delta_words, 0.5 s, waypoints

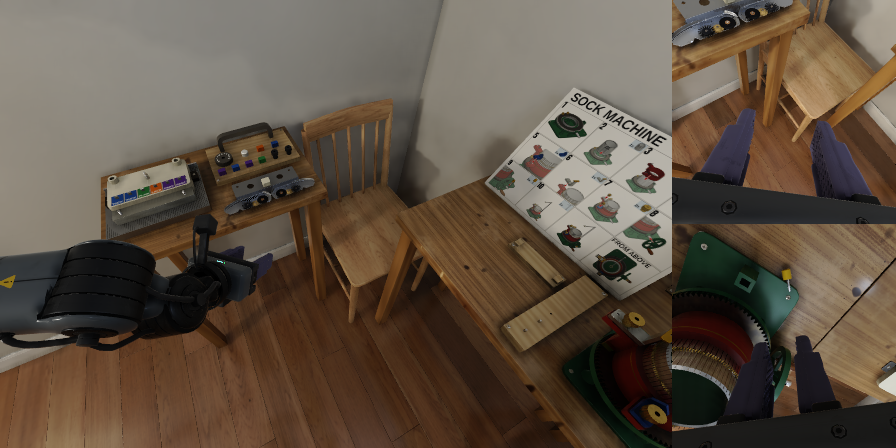R 689 451 83, -7 99 -14, 94 2 -35, 22. L -159 477 279, 21 67 71, 96 0 -28, 50. Base. Camera 625, 0 80 60, 100 0 0

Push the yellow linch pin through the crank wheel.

R right 20 down 111 away 17 tipaway 0 L right 0 tipaway 0 B500500500
